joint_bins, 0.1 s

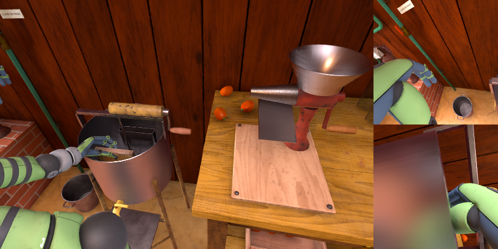R joints 97 -69 106 141 -75 23 106, 453 -311 791, -8 -75 -66, 90 -34 26, 20, tips 15 27 147, 24 61 144, 7 63 145. L joints -46 26 0 76 -42 68 52, 569 -68 1112, 0 0 -100, -100 0 0, 118, tips 15 27 141, 23 -110 144, 6 -110 144. Torso joints 278. Camera -238 -352 1440, 70 -30 -65, -44 -89 -6

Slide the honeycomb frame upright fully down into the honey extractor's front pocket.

128 127 128 128 127 127 129 12 127 120 130 129 134 132 128 131 130 128 128 128 128 128 128 128 255 128 128 128 128 128 128 128 128 128 128
